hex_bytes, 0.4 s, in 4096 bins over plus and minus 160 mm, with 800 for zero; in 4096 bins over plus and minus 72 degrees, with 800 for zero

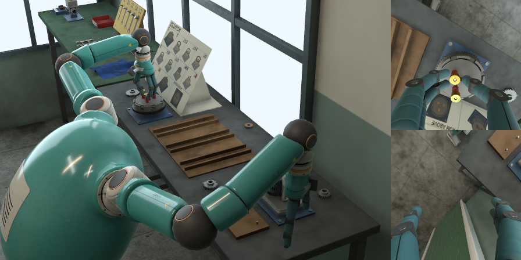R 203 845 1063, 0 100 1, 37 -1 93, 126, tips 0 -75 146, 12 74 147, -12 74 147. L -234 964 2055, 0 100 0, -77 0 64, 22, tips 0 20 145, 12 -19 147, -12 -19 147. Base. Camera 1070, -2 49 87, 100 4 0

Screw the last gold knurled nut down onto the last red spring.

8008008008008008000008008008008008008008008008007F98138218017FF8A0EF48007BC806800852800800850801800800800
